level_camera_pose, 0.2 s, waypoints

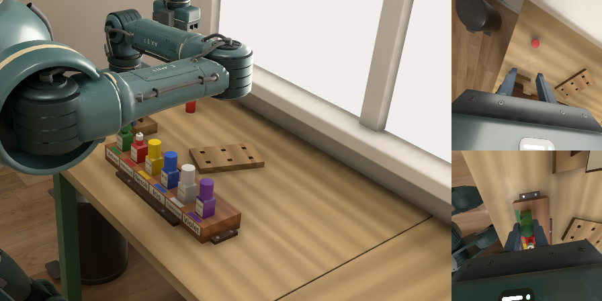R -170 599 1167, 0 100 0, 74 0 67, 25. L -85 533 1420, 0 100 0, 78 0 -62, 40. Base. Camera 699, 4 49 87, 100 -7 0
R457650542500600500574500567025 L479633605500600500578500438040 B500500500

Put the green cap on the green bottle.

R457650542499600500598501521000
